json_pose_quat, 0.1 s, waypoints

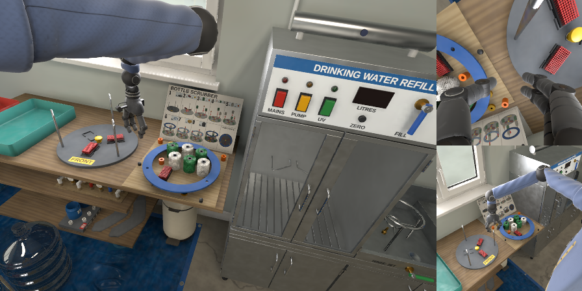R 818 -286 130, 0 0 -100, 68 73 0, 49, tips 0 -37 176, 15 35 178, -15 35 178. Base. Camera -155 -596 760, 82 -8 -57, -1 -99 11
{"arm": {"position": [0.818, -0.286, 0.130], "rotation": [0.001, -0.366, -0.931, 0.000], "gripper": 0.049, "thumb": [0.000, -0.037, 0.176], "index": [0.015, 0.035, 0.178], "middle": [-0.015, 0.035, 0.178]}, "base": [0.000, 0.000, 0.000]}

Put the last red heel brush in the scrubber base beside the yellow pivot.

{"arm": {"position": [0.783, -0.323, 0.130], "rotation": [0.008, -0.308, -0.951, 0.001], "thumb": [0.000, -0.036, 0.176]}}
